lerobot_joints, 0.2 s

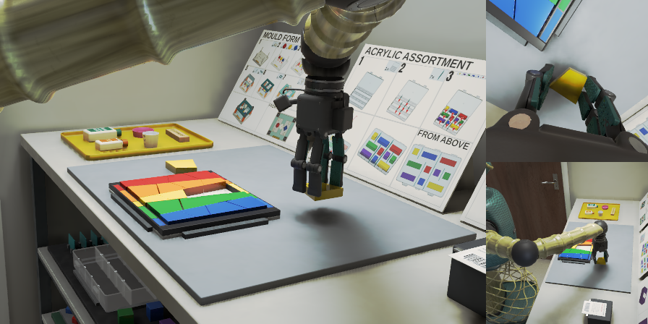R joints 120 46 54 101 -72 -74 -52, 763 -263 926, 1 0 -100, 99 13 1, 54. Torso joints 559. Base. Camera -28 -915 1236, 66 70 -27, 73 -68 3
{"j1.pos": 119.8, "j2.pos": 45.7, "j3.pos": 54.5, "j4.pos": 100.8, "j5.pos": -72.0, "j6.pos": -73.7, "j7.pos": -51.6, "grip.pos": 48, "t1.pos": 559.3, "forward.pos": 0.0, "left.pos": 0.0, "turn_left.pos": 0.0}

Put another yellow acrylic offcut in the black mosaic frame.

{"j1.pos": 121.2, "j2.pos": 44.4, "j3.pos": 55.7, "j4.pos": 104.5, "j5.pos": -71.1, "j6.pos": -74.5, "j7.pos": -45.8, "grip.pos": 41, "t1.pos": 559.4, "forward.pos": 0.1, "left.pos": 0.1, "turn_left.pos": 0.0}
